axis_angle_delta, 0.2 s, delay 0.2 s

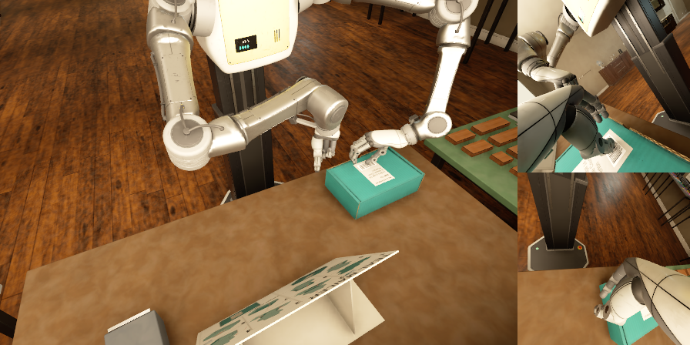R 432 31 961, 24 -25 -94, -66 67 -34, 6, tips 16 35 134, 17 67 135, 7 47 81, -11 43 71. L 429 210 905, -20 -36 -91, 44 80 -41, 39, tips 14 -25 134, 25 -80 135, 6 -80 136, -11 -81 132. Base. Camera 975 -379 1595, -67 26 -70, 43 90 -8

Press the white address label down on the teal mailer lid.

right position: 0.0 0.0 0.0; gripper: 0.6; thumb: 0.0 0.0 0.0; index: -0.1 0.0 0.0; middle: 0.0 0.0 0.0; ring: 0.0 0.0 0.0
left position: 3.9 -0.2 0.8; rotation: -0.80 0.59 -0.08 0.6; gripper: 4.9; thumb: -0.1 0.8 0.1; ring: 0.0 0.0 0.0
base: 0.0 0.0 0.0
